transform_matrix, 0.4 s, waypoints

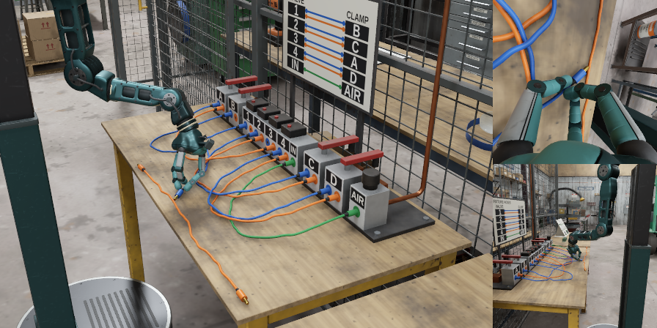R 268 -262 846, -39 -38 -84, -90 33 27, 9, tips 0 -14 153, -10 -6 134, -12 7 153. Base. Camera -164 -1637 1605, 37 82 -44, 91 -42 -2
matrix: -0.169 -0.904 -0.392 0.268 -0.865 0.327 -0.381 -0.262 0.473 0.275 -0.837 0.846; gripper: 0.009; thumb: 0.000 -0.014 0.153; index: -0.010 -0.006 0.134; middle: -0.012 0.007 0.153
base: 0.000 0.000 0.000

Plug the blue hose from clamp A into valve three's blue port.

matrix: -0.165 -0.907 -0.387 0.266 -0.866 0.321 -0.383 -0.264 0.471 0.272 -0.839 0.835; thumb: 0.000 -0.015 0.153; index: -0.009 -0.005 0.133
